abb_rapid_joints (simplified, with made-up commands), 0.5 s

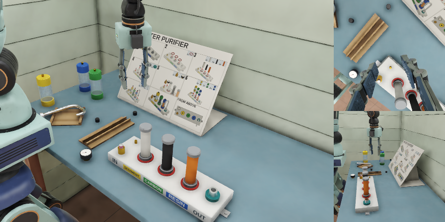R joints 32 4 2 119 3 56 -90, 362 -175 1067, 4 4 -100, 85 -53 1, 51. Torso joints 377. Base. Camera -239 -770 1471, 68 52 -52, 63 -78 4
MoveAbsJ [32.0,4.0,2.2,119.0,3.1,56.3,-89.8], v10, fine, tool0;
g_MoveTo 51.1;
Set_torso [376.8];
Set_base [0.0,0.0,0.0];

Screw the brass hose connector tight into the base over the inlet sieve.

MoveAbsJ [19.7,6.0,10.9,117.8,0.4,55.2,-68.3], v300, fine, tool0;
